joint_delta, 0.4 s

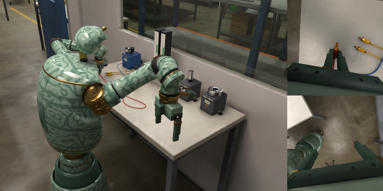R joints 129 9 64 102 13 128 13, 235 -568 295, 0 0 -100, 0 -100 0, 110. L joints 74 99 -70 129 109 -115 163, 334 510 60, -1 37 -93, 100 4 0, 13. Torso joints 249. Base. Camera -219 -1232 875, 41 77 -49, 89 -46 2

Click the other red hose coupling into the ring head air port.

R497500501503502499499500 L510391570526615336605488 T502 B500500500
